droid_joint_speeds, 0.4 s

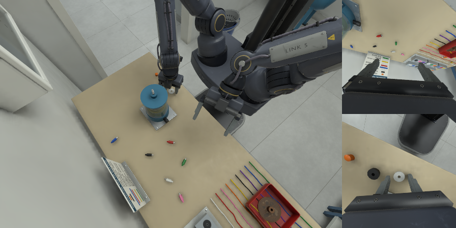R joints -2 35 14 125 -48 38 29, 355 -128 20, 0 0 -100, -48 88 0, 49. L joints -38 5 -5 131 -69 50 98, 402 165 206, 60 23 -77, -36 93 -1, 110. Torso joints 516. Base. Camera 619 238 746, -22 -33 -92, -79 62 -3

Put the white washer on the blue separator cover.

[-0.01, 0.05, -0.03, 0.00, -0.05, -0.04, 0.04, 0.92, 0.00, 0.00, 0.00, 0.00, 0.00, 0.00, 0.00, 0.00, 0.000, 0.000, 0.000, 0.000]
